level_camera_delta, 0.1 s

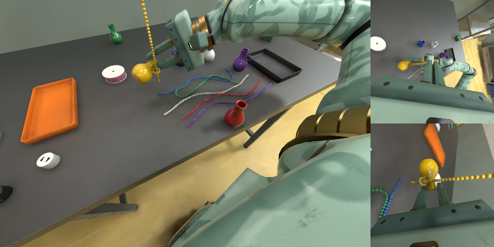R -82 186 325, -89 45 0, -45 -89 9, 24. L -84 -44 290, 39 72 57, 90 -43 -6, 4. Camera 274, 0 83 55, 100 0 0

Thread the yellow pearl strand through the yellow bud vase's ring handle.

R500500500500500500476 L500546500500500500496
